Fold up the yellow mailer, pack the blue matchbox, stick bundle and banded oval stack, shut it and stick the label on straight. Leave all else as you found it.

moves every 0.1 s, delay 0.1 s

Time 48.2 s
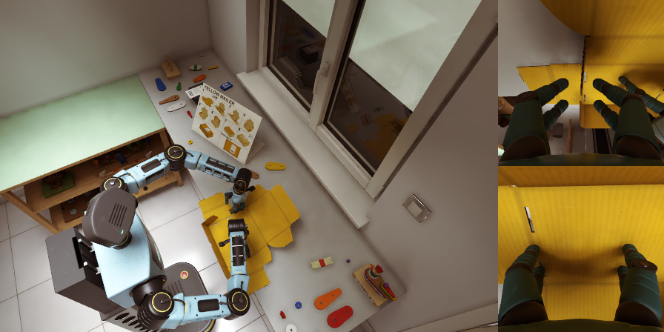C556 R491857380502600501455500589112t519434631i519566631m481566631r481434631e489795304 L484839423475596488544500410029t519521631i519477631m481472631r481528631e424769445

Lt500486497i500511497
Ri500485504 Lt500487497i500510498
Li500509498
Lt500492497i500509497
Lt500489495
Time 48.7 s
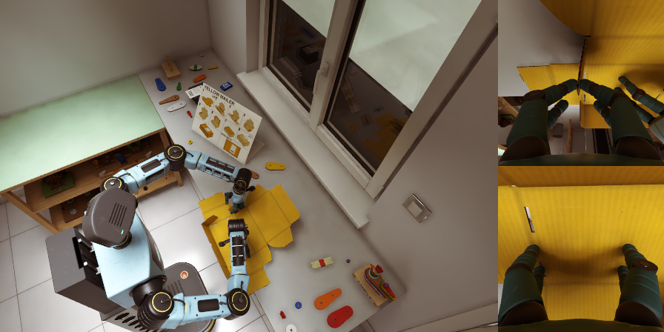C556 R491857380502600501455500589112t519434631i519566631m481566631r481434631e489795304 L484839423475596488544500410000t519504629i519489629m481472631r481528631e424769445

Lt500486493i500509496
Lt500484491
Lt500483490
Lt500484489
hold
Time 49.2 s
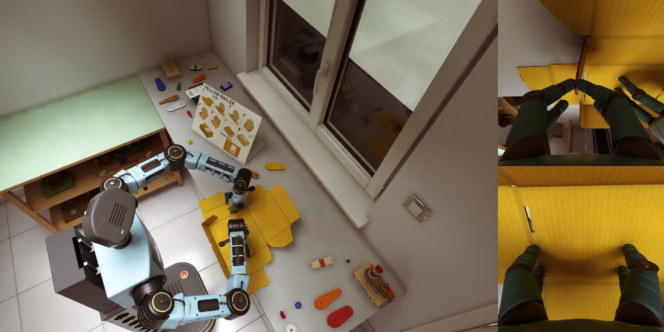C556 R491857380502600501455500589112t519434631i519566631m481566631r481434631e489795304 L484839423475596488544500410000t518500628i519486629m481472631r481528631e424769445

Rt500507503
L499499499501500499500
L493500496503500495500
L486501493505500491500
L480503490506500488500e475492523
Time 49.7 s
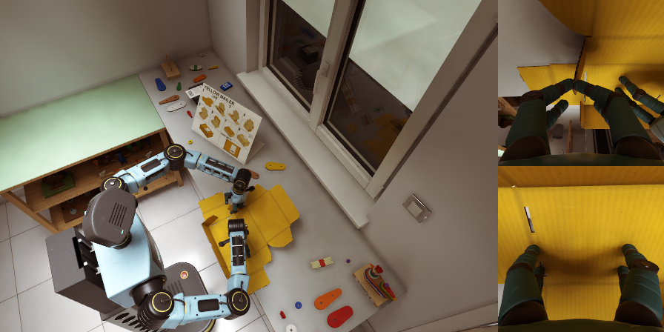C556 R491857381502600501455500589112t518434631i519566631m481566631r481434631e489795304 L483839422477597489543500410000t518497626i519484630m481472631r481528631e423769446

L478505490506500488500e475492521
L479507489506500488500
L480509490505500488500
Rt501508502i500486504 L481511490505500488500
L481513491505500488500
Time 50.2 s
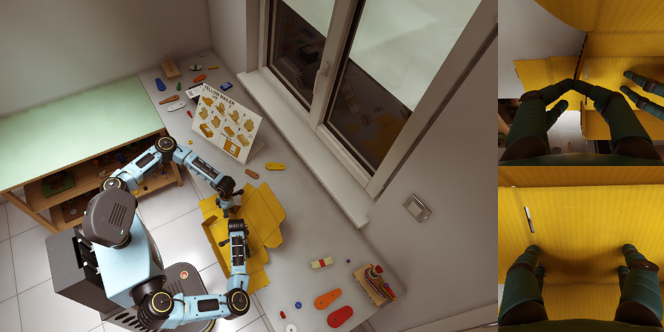C556 R491857380502600501455500589112t518434631i519566631m481566631r481434631e489795304 L475841419497600499543501410000t518496625i519483630m481472631r481528631e413766455

L482515491506500488500
Ri500486505 L484515492505499489500
L489511494503499492500
Rt501507503r500504501
hold
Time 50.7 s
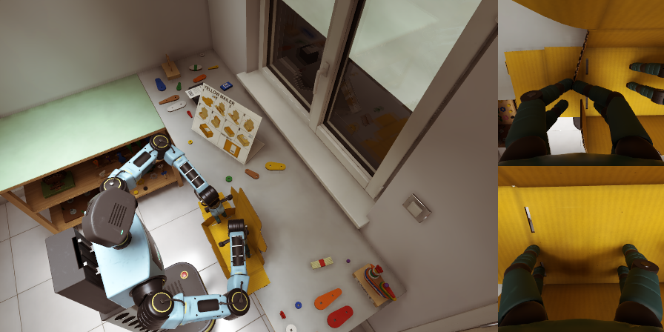C556 R491857380502600501455500589112t518434631i519566631m481566631r481434631e489795304 L468847415515599507543500410000t518496625i519482631m481472631r481528631e406768459

L499501500500500501500
hold
L500500500t501507504m500508500r500492500
Lt501511505m500509499r500491499
Lt501514506m500512497r500488497
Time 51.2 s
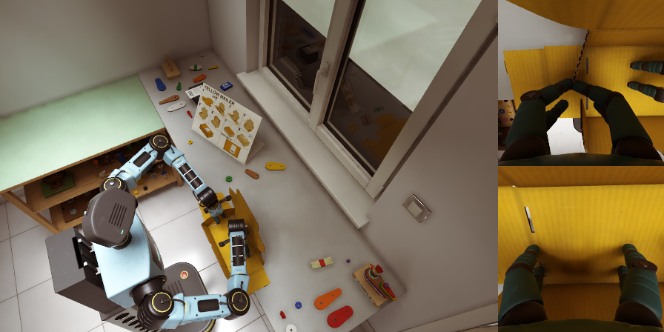C556 R491857380502600501455500589112t518434631i519566631m481566631r481434631e489795304 L467847415516598508543500410000t518497625i519483630m481473631r481527631e405768459

Lt501509504m500512497r500488497
Ri500486504r500504502 Lt500499501m500511497r500489497
Lt500490497i500505498m500509498r500491498
Lm500509498r500491498
Li500506498m500509498r500492498
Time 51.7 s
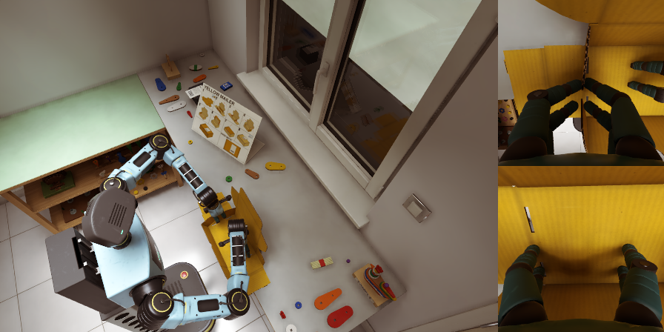C556 R491857380502600501455500589112t518434631i519566631m481566631r481434631e489795304 L467847415516598508543500410000t519509632i519494627m481490628r481511628e405768459

hold
Lm500509497r500491497
Rt502508503
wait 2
L504504497
L508508495m500509496
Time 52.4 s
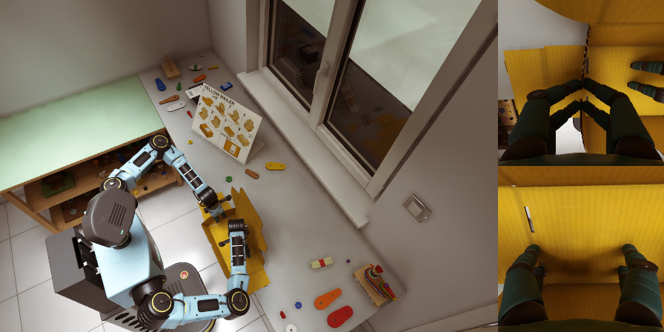C556 R491857380502600501455500589112t519434631i519566631m481566631r481434631e489795304 L468847415516599507543500410000t519508631i519493627m481493628r481508628e405768459

Ri500486504 L510511493
Rm500497502 L511514493
Rt501507503 L511515493
L510516493
Rt501507502 L507516494
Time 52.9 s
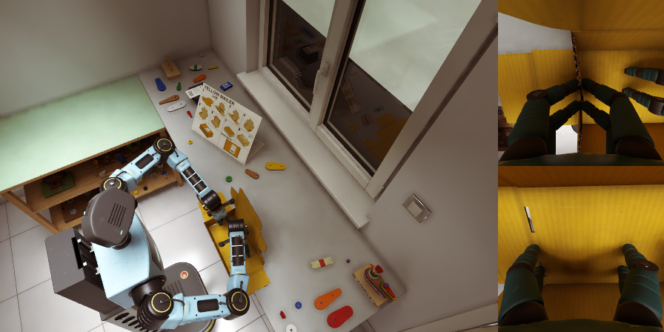C556 R491857380502600501455500589112t519434631i519566631m481566632r481434631e489795304 L472851412516598508543500410000t519506631i519492628m481493628r481507628e410770456

L505516495
L503517497
Rm500496501 L501517497
L500514498
Rm500496500
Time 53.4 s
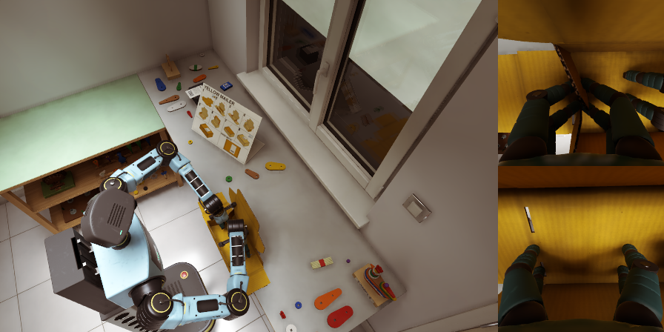C556 R491857380502600501455500589112t519434631i519566631m481566632r481434631e489795304 L473855410516598508544500410000t520506631i519492628m481492628r481507628e412773454

hold
hold
R502492489500501500500m500497501r500504501
R506474480501503500500t500507503e510488477
R510463467503507501500m500499501r500502501
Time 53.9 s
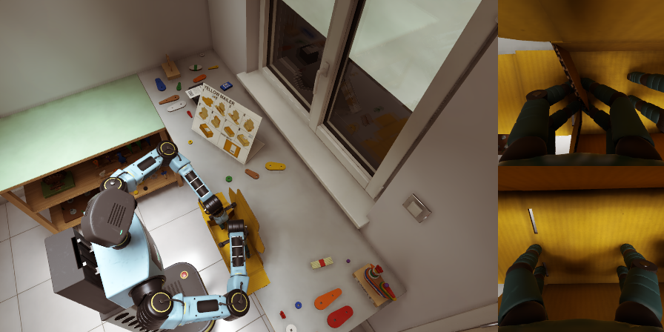C556 R491856379502600501456500590105t519439633i519560633m481564631r481436632e489795303 L473856410517598508543500410000t520506630i519492628m481492628r481507628e412773454

R511462456504511503500t499497499i500505499m500502500r500498499
R511468448504515505500t500494498i500511497r500497499
R512474445504517506500t500494498i500511497r500497499
R512480449504520508500i500507497
R512485454505522509500
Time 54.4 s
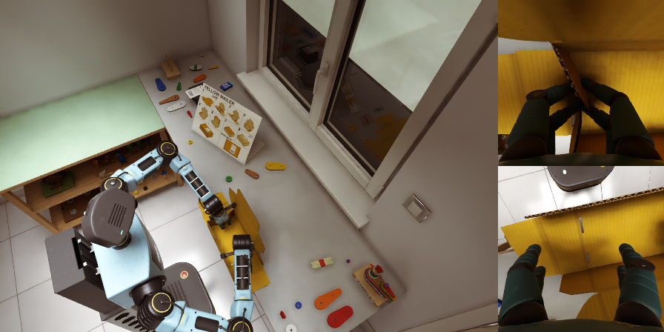C556 R496841358498600508475492596112t519435632i519563632m481566631r481435631e492788281 L473856410517598508544500410000t520506630i519492628m481492628r481507628e412773454

R511491462506525510500i500502499
R511496469506528511500
R511499475506530512500
R511501478506531512500
R510503483505531512500
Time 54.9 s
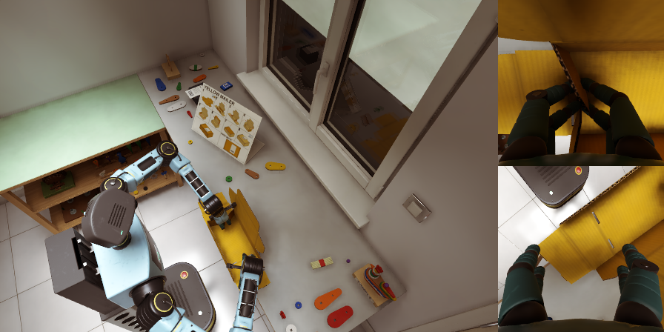C556 R500838345489598519513482598112t519434632i519566631m481566631r481434631e487783260 L473856410517598508544500410000t520506630i519492628m481492628r481507628e412773454

R509504487504530513500
R507505493504530514500
R506506497503530515500
R505507500502530515500
R504507501502530515500
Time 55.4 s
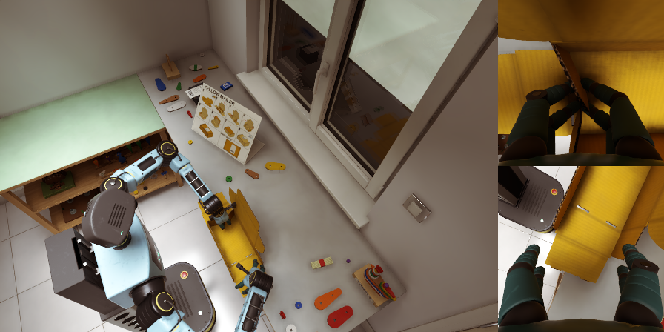C556 R504839340481592534564485576112t519434632i519566631m481566631r481434631e482781252 L473856410517598508544500410000t520506630i519492628m481492628r481507628e412773454

R504508502502530516500e497498495
R504507501502528515500
R503505501502519510500
hold
hold
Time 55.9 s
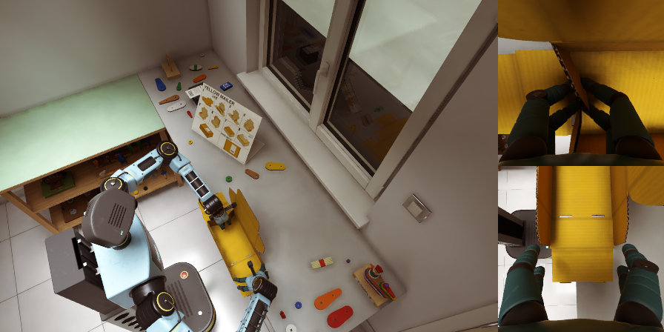C556 R506842340478587545590500544112t519434632i519566631m481566631r481434631e481780251 L473856410517598508544500410000t520506630i519492628m481492628r481507628e412773454

R500500500500500500500
hold
Rm500501500
Rt500495498i500505498m500505498r500495498
Rt500485493i500514493m500515493r500486493
Rt500477486i500523486m500523486r500477486
Rt500478484i500524484m500523484r500476484
Rt500485488i500517487m500516487r500483487
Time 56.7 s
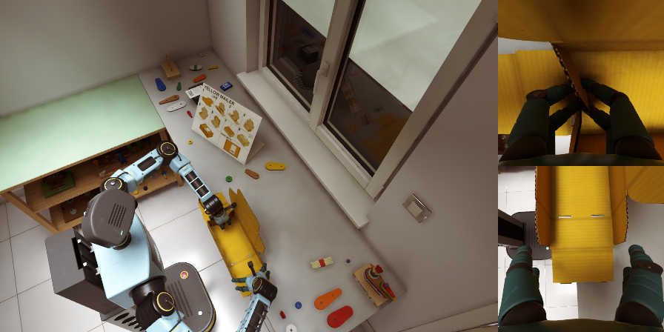C556 R506842340478587545590500544112t519420625i519578625m481578626r481423626e480780250 L473856410517598508544500410000t520506630i519492628m481492628r481507628e412773454

Rm500509492
hold
hold
R497510508t500507504i500494504m500494504r500506504
R493520515500499500500t500514508i500487508m500487508r500513508
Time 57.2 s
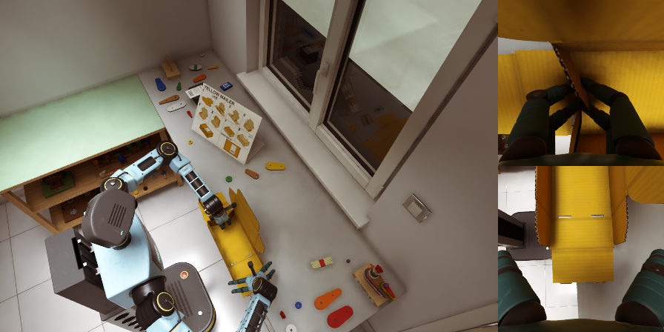C556 R506842340478587545590500544112t519406613i519594613m481594613r481406613e480780250 L473856410517598508544500410000t520506630i519492628m481492628r481507628e412773454

R491525519m500487508
R491524518500499500500t500513508i500489506m500487508r500511506
R494517513500499500500t500512508i500488507m500488508r500511507
R496510507i500488508m500488508r500512508
R499504502499500499500t500496497i500501499m500488507r500512507
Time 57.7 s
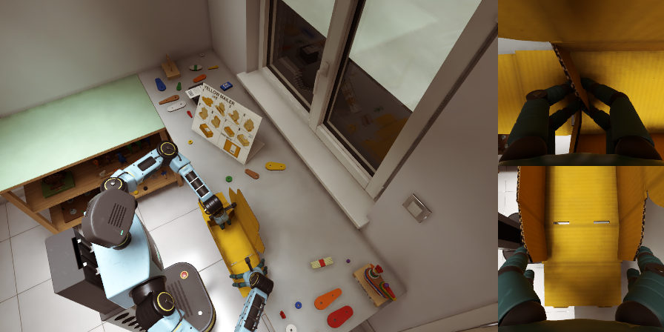C556 R503851347477586545589500545112t519426626i519578624m481576625r481423624e482787256 L473856410517598508544500410000t520506630i519492628m481492628r481507628e412773454

Rm500488505r500512506
R500500500i500506496m500488503r500512504
Rm500490501r500510502
R501499499499500500500t500499499m500488500r500513500
R500499499499500499500m500489500r500511500
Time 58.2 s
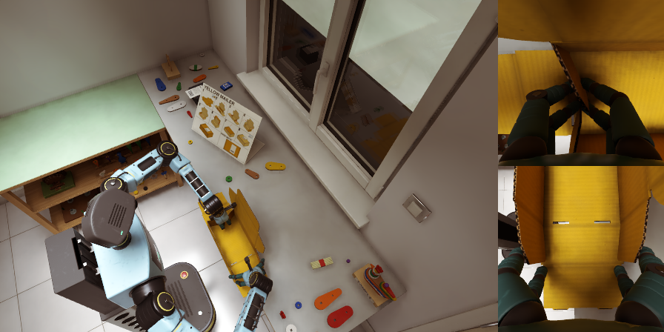C556 R502852348478587544589500545112t519420622i519582621m481559631r481440631e482787256 L473856410517598508544500410000t520506630i519492628m481492628r481507628e412773454

R500499500498500499500t500499500m500491500r500510500
R500499501498500499500t500506504i500491505m500493502r500506502
R500499502497500499500t500507504i500490505m500495501r500505501
R499499501497500498500t500508504i500490505m500495501r500504501
R499499502497500498500t500505503
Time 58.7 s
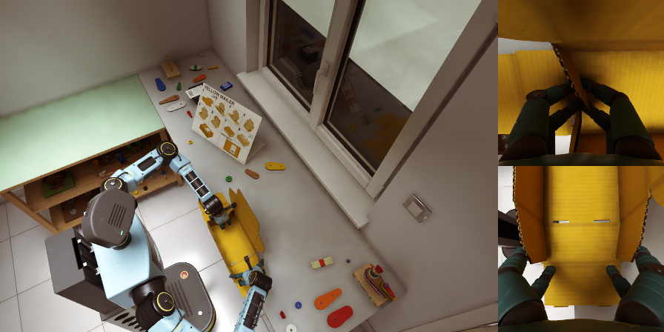C556 R502851347479589541589500545112t519424625i519576624m481547632r481452632e482787257 L473856410517598508544500410000t520506630i519492628m481492628r481507628e412773454

R499498502497500498500m500497500r500502500
R499498502496500499500t500503502i500496502r500502500
R499499503496500498500t500503502i500495503m500497500r500503500
R497499505495500498500t500503502
R496500507494499497500t500503502i500495503m500497500r500503500
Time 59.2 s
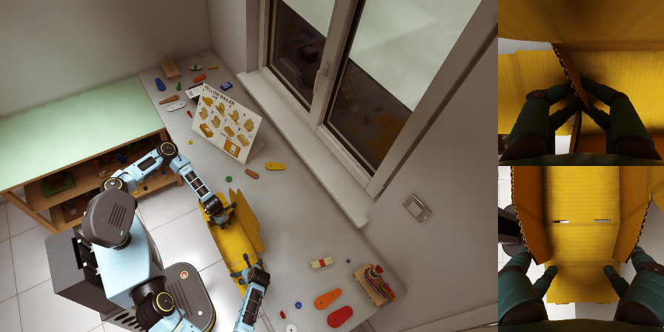C556 R502851348481591537589500545112t519428627i519572626m481544632r481454633e483787258 L473856410517598508544500410000t520506630i519492628m481492628r481507628e412773454

R495500509493499497500t500504502i500494503m500496499r500504499
R495500511492500496500t500506502i500493503m500495499r500505499
R493499515492500495500t500507503i500491504m500493499r500507499
R491500517492500495500t500512504i500484506m500486498r500514498
R489499520492500495500t500515504i500483505m500485498r500512499
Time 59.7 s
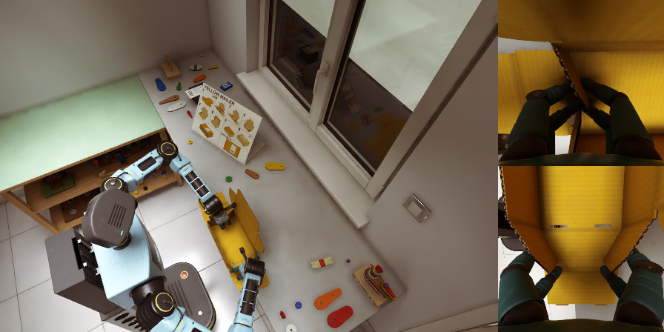C556 R500851352487596526589500545112t519434630i519565630m481535631r481465631e486789264 L473856410516598508544500410000t520506630i519492628m481492628r481506627e412773454

R487499524492500496500t500515502i500483503m500490498r500508499
R487499525492500496500t501514501i500483501m500489498r500510498 L500509500
R486499526493500497500t501512500i500482500m500503501r500499500
R485499529494500497500t501514500i500481499m500504502r500498501
R485499531495501497500t502512500i500488499m500509502r500493502
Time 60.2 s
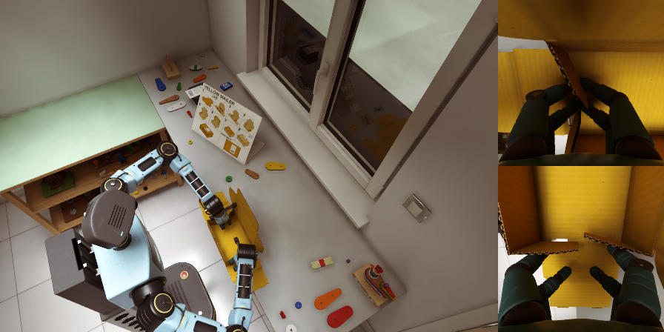C556 R496850360493599514589500546076t516449632i519542634m481523630r481476630e489792276 L474856410516598509544501410000t520505630i519490629m481491628r481506627e413773454

R486499528495501497500t502506499i500498498m500510501r500491501
R488499522496501498500i500503498m500512501r500489501
R493499513t500497499i500506498m500512500r500488500
R499499503t500496499i500507499m500510500r500490500
R509498483501500500500t500496500i500507500m500508500r500492500e502493482
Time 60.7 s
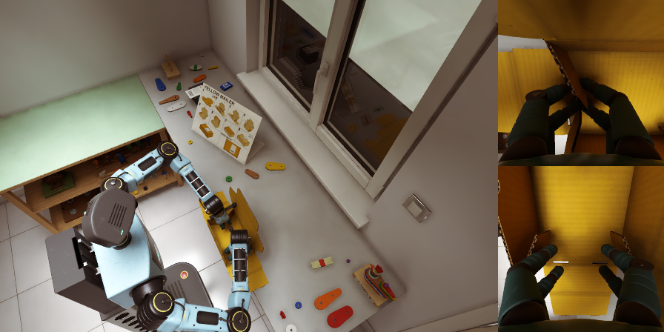C556 R491850370496600508589500546062t518459632i519537632m481538632r481463632e490795289 L474856410516598508544501410000t520505630i519490628m481492628r481507628e413773454

R519497464502500501500t500496500i500507500m500506500r500494500
R525496451503499501500t500497500r500495500
R526495448504497501500t500497500i500504500m500503500
R521495454504490500500t500497500i500505500m500504500r500496500
R515496461504482499500
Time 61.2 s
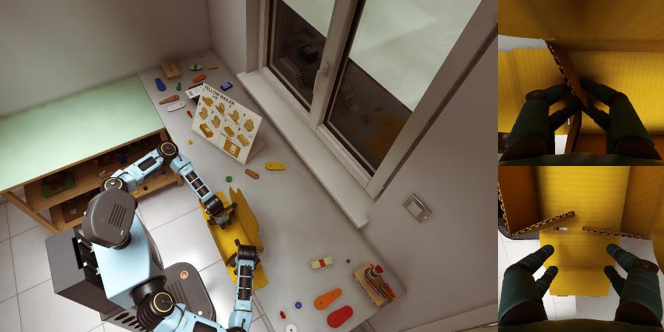C556 R499848353495599512588499548074t518454631i519544632m481545632r481455632e489790273 L474856410516598508544500410000t520505630i519490628m481492628r481507628e413773454

R508497473504479499500
R504499485502486499500
hold
hold
R500500500500500500500
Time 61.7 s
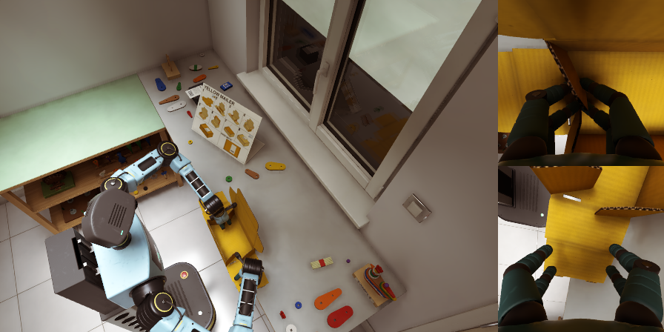C556 R502847344494599515576495565079t518452631i519548632m481547632r481453632e487785262 L474856410516598508544500410000t520505630i519490628m481492628r481507628e413773454

hold
hold
L500500500500500500500
hold
hold
hold
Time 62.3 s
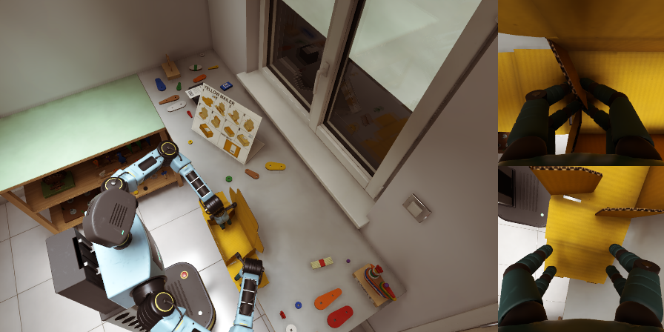C556 R503847344493599515576495565079t518452631i519548632m481547632r481453632e487785262 L474856410516598508544501410000t520505630i519490628m481492628r481507628e413773454

hold
hold
R499499495502491499500 L499506500
R500498489503481498500 L498510499499500501500
R500497482505472497500 L498511499
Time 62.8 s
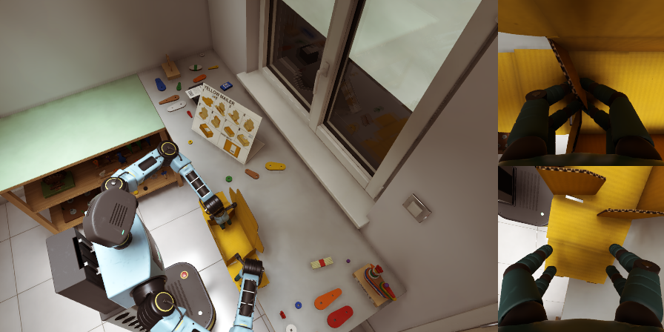C556 R502847344493599516574494567079t518452631i519548632m481547632r481453632e486785261 L474856410516598508544501410000t520505630i519490628m481492629r481507628e413773454

R501498479506467496500
R502498478507464496500
R502497479506465496500
R501497486504476497500
hold
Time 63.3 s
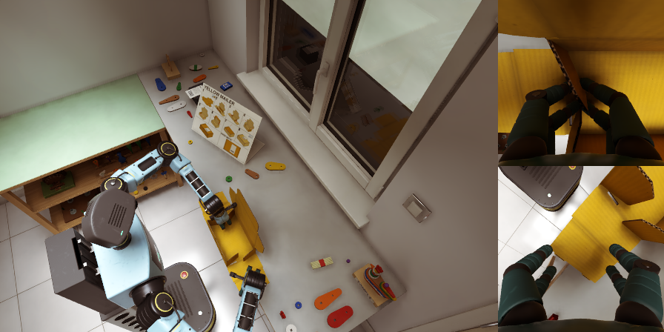C556 R503846334490597521529482594079t518452631i519548632m481547632r481453632e483779252 L474856410516598508544500410000t520505630i519490628m481492628r481507628e413773454

R500500499
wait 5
R500500501
hold
hold
Rt500499500i500501500m500502500r500498500
Rt500494500i500506500m500506500r500494500
Rt500488500i500512500m500512500r500488500
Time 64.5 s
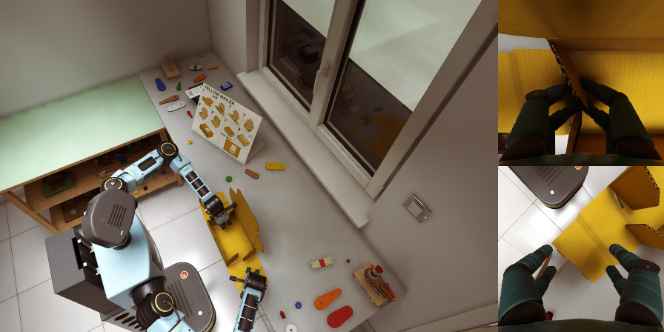C556 R503845333489597521524482595080t518452631i519548632m481548632r481452632e482778251 L474856410516598508544500410000t520505630i519490628m481492628r481507628e413773454

Rt500487501i500516500m500516500r500484500
Rt500488499i500513499m500513499r500486499
Ri500508499m500508499r500492499
hold
hold
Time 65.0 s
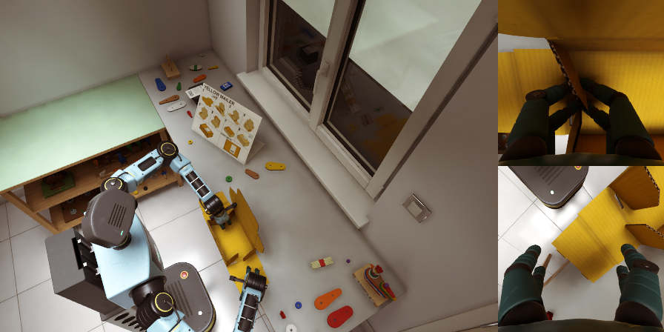C556 R503845333489597521524481595112t518435631i519566631m481566631r481435631e482778251 L474856410516598508544500410000t520505630i519490628m481492628r481507628e413773454

hold
R494503491502493499500
R488506481504485497500
R484508474506481496500
R484509473506480496500
R484509473506480497500
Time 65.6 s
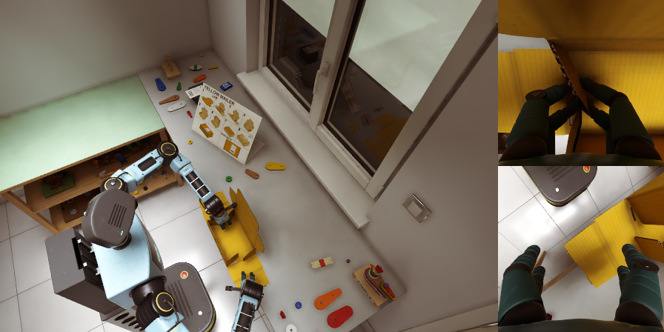C556 R499848327489596525506476597112t518435631i519566631m481566631r481434631e478775246 L474856410516598508544500410000t520505630i519490628m481492628r481507628e413773454

R484509473506479497500
R484508473506479497500
R485510472506480497500
R488517472507484498500
R493524472508489500500
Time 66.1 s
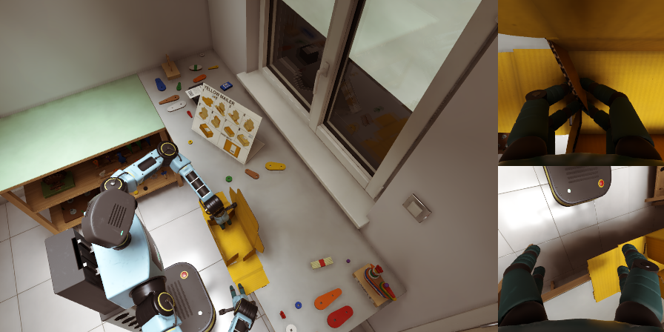C556 R492852314486594530475467591112t518435631i519566631m481566631r481434631e471765238 L474856410516598508544500410000t520505630i519490628m481492628r481507628e413773454

R498533474508494502500
R503537477508497503500
R505538485506499503500
R507534493505500502500
R511525502503500501500
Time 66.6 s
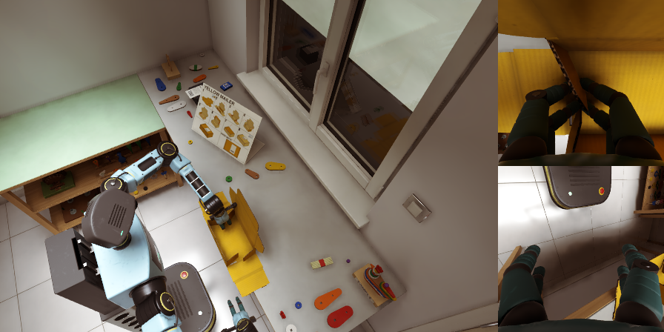C556 R492867305480589540469455584112t518434631i519566631m481566631r481434631e469765237 L474856410516598508544500410000t520505630i519490628m481492628r481507628e413773454

R515515508
R518505512500500500500
R517497514
R511489515
R504482514
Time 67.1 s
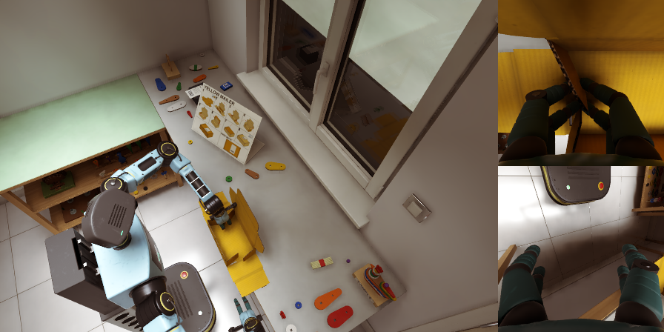C556 R498871309479588542469453583112t518434631i519566631m481566631r481434631e472773240 L474856410516598508544500410000t520505630i519490628m481492628r481507628e413773454

R499474513
R496469513m500506498
R495466514499499500500m500510496
R496466514499497499500m500513495
R500471512498493496500m500511496
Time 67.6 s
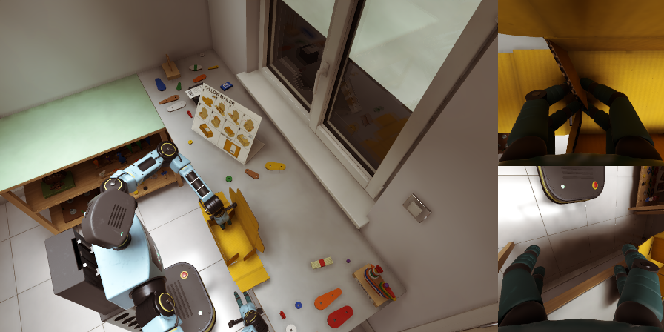C556 R498859313479588542469453583112t518434631i519566631m481562632r481434631e472769239 L474856410516598508544500410000t520505630i519490628m481492628r481507628e413773454

R503476511498488493500m500508497
R506481512498485492500m500506498
R510483514498485492500
R516486519499490494500
R522488524500494497500m500501499
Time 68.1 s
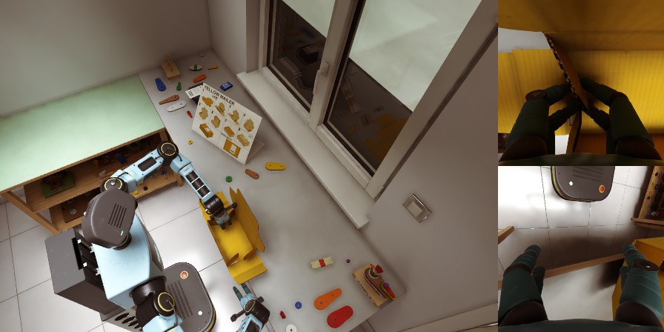C556 R500850318481591536451459577112t518434631i519566631m481570630r481434631e473768240 L474856410515598508544500410000t520505630i519490628m481492628r481507628e413773454

R526491527501498499500m500501500e518516520
R527491527m500501500
R519494520501500500500m500501500
Rm500500499
Rm500500499
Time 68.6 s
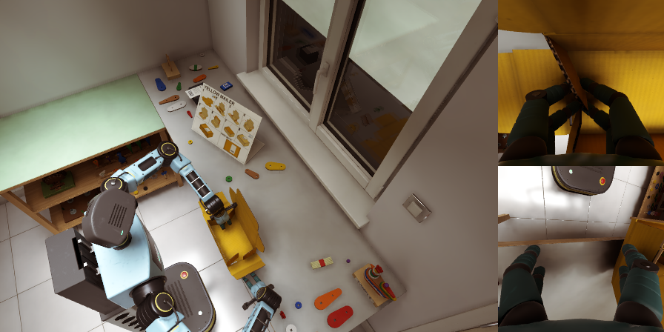C556 R511846328481591536446460574112t518434631i519566631m481568631r481434631e480774247 L474856410515598508543500410000t520505630i519490628m481492628r481507628e413773454

hold
hold
hold
R497495507500503501500t500513500i500488500m500488500r500512500
R494490513499505501500
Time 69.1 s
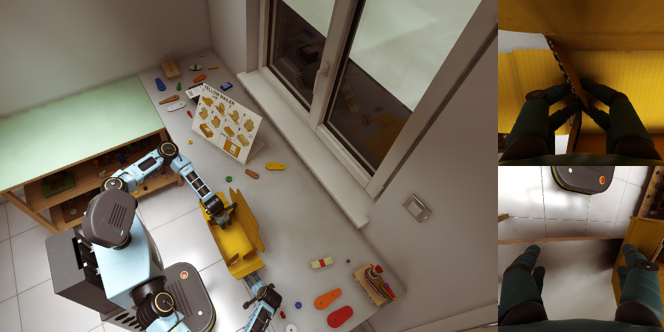C556 R511846329481591536447460574112t518435631i519566631m481565631r481435631e480775248 L474856410515598508543500410000t520505630i519490628m481492628r481507628e413773454

R492486519499506502500t500512500i500489500m500488500r500511500
R490486521498506502500t500512500i500489500m500489500r500511500
R488486522498505502500t500512493i500489499m500489497r500511499
R487487522497505501500t500512489i500489495m500489492r500511495
R486487522497504501500t500506491i500489488m500491489r500511488
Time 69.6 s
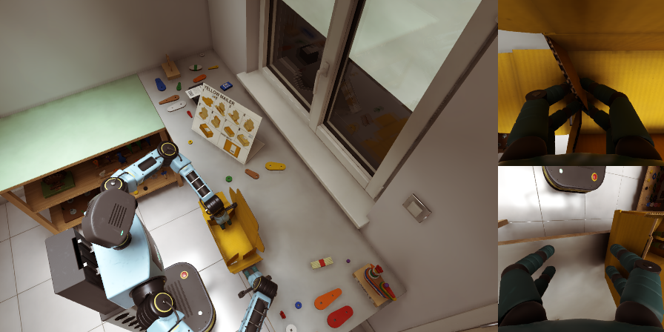C556 R507840337482592536454460580073t518457628i519547631m481545630r481453631e482776250 L474856410515598508543501410000t520505630i519490628m481492628r481507628e413773454

R486487523497503500500t500504494i500493491r500506491
R486488525497502499500i500495492m500497494r500505492
R485489527496501498500t500504498i500497501m500496500r500504501
R486490527495501498500t500506498i500493501m500492500r500508501
R486492526495500498500t500500499i500500498m500500499r500501498
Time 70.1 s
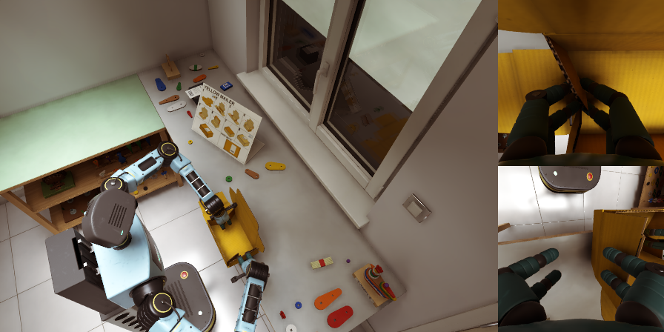C556 R501834348485594531457465584055t518465619i519536622m481536621r481463622e486778257 L474856410515598508543501410000t520505630i519490628m481492628r481507628e413773454

R487496524496500498500t500498500i500502496m500502498
R488501524497500498500i500504496r500497497
R488506523i500503498
R489510522i500501500m500502499
R489514520501500500500e504507517
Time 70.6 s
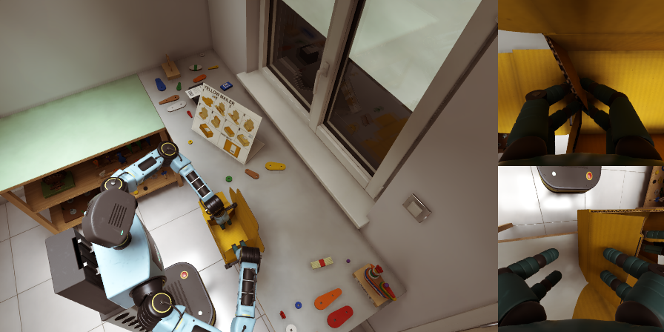C556 R496834358487596526457471585056t518464619i519536618m481535619r481464619e491782268 L474856410515598508543501410000t520505630i519490628m481492628r481507628e413773453

R489518519502500501500
R490520518501500500500
R491521517499500500500i500502501m500503500
R493520514498500499500
R495518510497500498500i500503501m500501501
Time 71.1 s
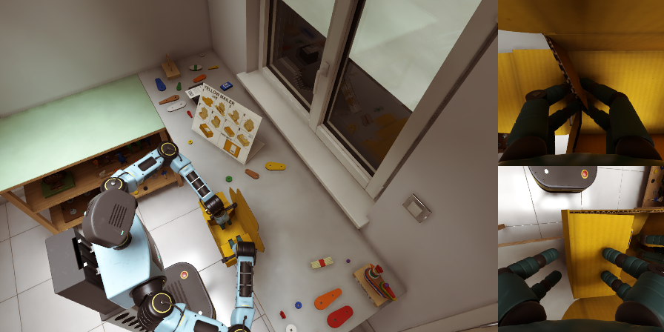C556 R492842366486595527457470585055t518464619i519535618m481536618r481464619e492786275 L474856410515598508543501410000t520505630i519490628m481492628r481507628e413773454

R497512505
R499506502499500499500i500503501
Rm500499500
R500501500
Ri500501501
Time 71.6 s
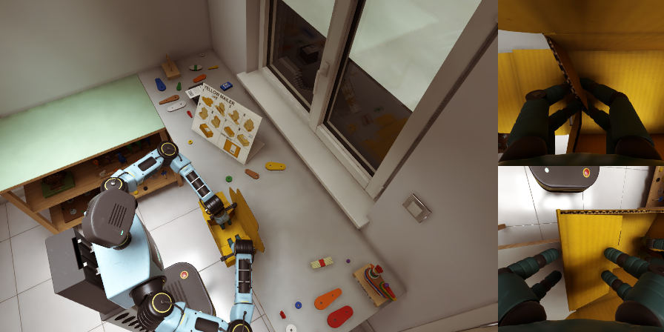C556 R491846368487596525457472586058t518464619i519538619m481537619r481464619e492788278 L474856410515598508543500410000t520505630i519490628m481492628r481507627e413773454

R500501500t500508494i500492495m500492494r500507494
R500506500497500498500i500492494 L498508500
R500511500495500497500i500492494m500492494r500507494 L498506500
R500515499493500496500t500499501i500494495m500495496r500505496 L498505500
R501516498493500496500i500499500m500499499r500499500 L498503500
R501516497492500496500t500504498i500496499m500495499r500504499 L498502499
